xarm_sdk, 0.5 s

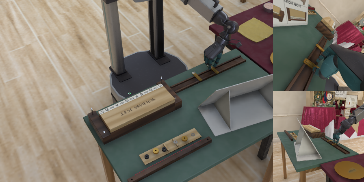R 637 47 38, -1 -1 -100, 3 -100 1, 6, tips 15 30 122, 16 65 123, 6 36 87, -9 32 78, -18 32 70. Base. Camera 1743 -938 1334, -64 30 -71, 48 87 -7
arm.set_servo_cartesian([636.7, 46.7, 37.8, 179.5, 0.6, 1.9])
arm.set_gripper_position(53)
arm.move_thumb(15.0, 30.1, 122.1)
arm.move_index(15.8, 65.3, 122.6)
arm.move_middle(6.0, 36.4, 87.0)
arm.move_ring(-8.6, 31.6, 78.3)
arm.move_little(-18.5, 32.4, 70.1)
base.move(0.0, 0.0, 0.0)

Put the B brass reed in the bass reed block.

arm.set_servo_cartesian([643.8, 47.1, 21.0, 179.8, 0.1, 2.2])
arm.set_gripper_position(55)
arm.move_thumb(15.2, 30.4, 122.3)
arm.move_middle(6.0, 36.0, 87.1)
arm.move_ring(-8.4, 31.6, 78.4)
arm.move_little(-17.8, 32.3, 69.6)
